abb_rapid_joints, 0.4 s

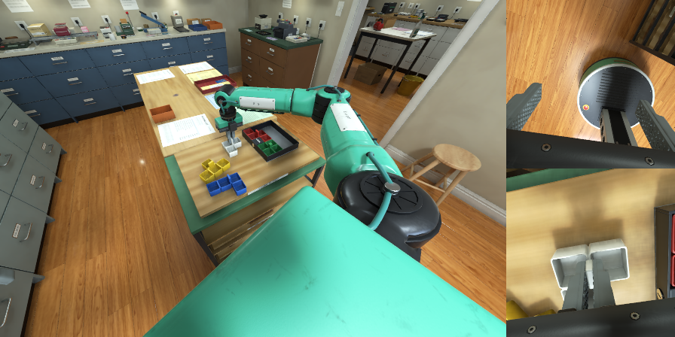R joints 81 56 -86 85 -95 85 -139, 644 -408 61, 0 1 -100, -21 -98 -1, 7. L joints 100 62 -79 129 -74 102 -111, 419 263 253, 0 0 -100, 0 -100 0, 110. Torso joints 580. Camera 112 -54 569, 48 -45 -75, -68 -73 0
T_ROB_R: MoveAbsJ [80.7,55.9,-86.3,84.8,-94.6,85.2,-138.9], vmax, fine, tool0;
T_ROB_R: g_MoveTo 7.0;
T_ROB_L: MoveAbsJ [99.8,62.1,-78.7,129.3,-73.6,102.3,-110.5], vmax, fine, tool0;
T_ROB_L: g_MoveTo 110.0;
Set_torso [580.0];

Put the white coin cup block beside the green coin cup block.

T_ROB_R: MoveAbsJ [85.0,56.6,-84.2,85.9,-92.6,91.1,-137.7], vmax, fine, tool0;
T_ROB_R: g_MoveTo 0.0;
